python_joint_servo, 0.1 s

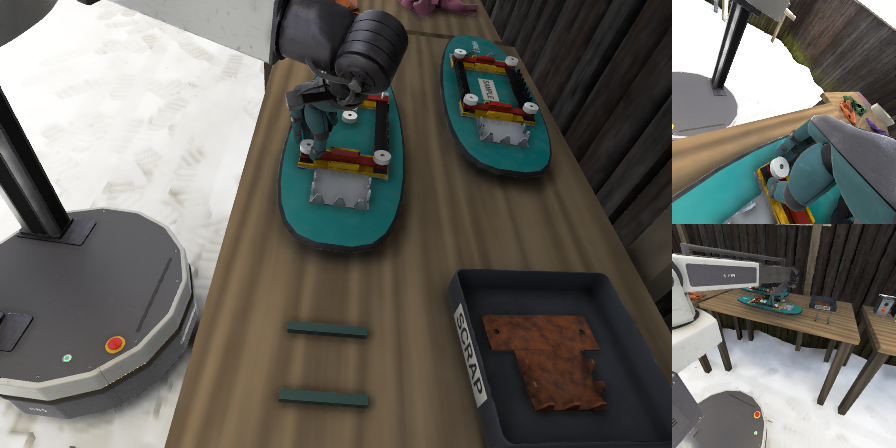R joints 14 84 218 26 -111 -133, 650 -87 919, 0 0 -100, -54 84 0, 32, tips 15 24 122, 23 71 123, 6 71 123, -9 31 79, -18 32 70. Torso joints 692. Base. Camera 705 -640 1338, 1 68 -73, 99 10 10
arm.servo_j([0.252, 1.467, 0.218, 0.457, -1.932, -2.329])
arm.gripper.move(0.032)
arm.move_thumb(0.015, 0.024, 0.122)
arm.move_index(0.023, 0.071, 0.123)
arm.move_middle(0.006, 0.071, 0.123)
arm.move_ring(-0.009, 0.031, 0.079)
arm.move_little(-0.018, 0.032, 0.070)
torso.move(0.692)
base.move(0.000, 0.000, 0.000)

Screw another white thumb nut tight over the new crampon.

arm.servo_j([0.252, 1.466, 0.219, 0.457, -1.935, -2.327])
arm.gripper.move(0.030)
arm.move_thumb(0.015, 0.026, 0.122)
arm.move_index(0.023, 0.068, 0.123)
arm.move_middle(0.006, 0.069, 0.123)
arm.move_ring(-0.009, 0.031, 0.077)
arm.move_little(-0.018, 0.032, 0.071)
